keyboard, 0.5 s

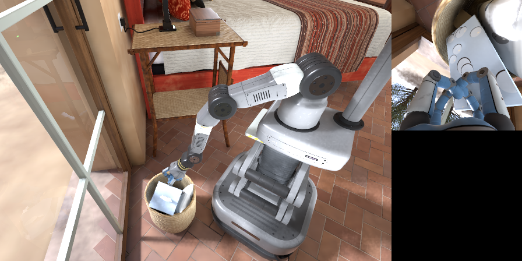R -132 830 555, -55 83 2, -6 -1 -100, 0, tips 0 3 89, 5 0 101, 0 9 102, -4 0 100. Camera 1171, 0 68 73, 100 0 0

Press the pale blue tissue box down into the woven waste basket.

> a4 f10 w2 z9 thumb 0 0 1 index -3 0 0 middle 0 1 0 ring -1 0 -1
